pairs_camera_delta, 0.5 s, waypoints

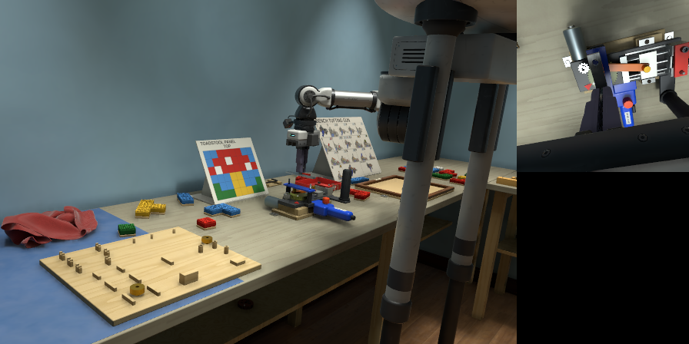R 133 -11 1333, -6 98 20, 68 -10 73, 3. Base. Camera 397, 7 -98 -20

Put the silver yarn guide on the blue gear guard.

position x=-1 y=+9 z=+2 rotation rx=+0.2 ry=+0.0 rz=+0.0 grip=-3 | base forward=+0 left=+0 turn_left=+0.0
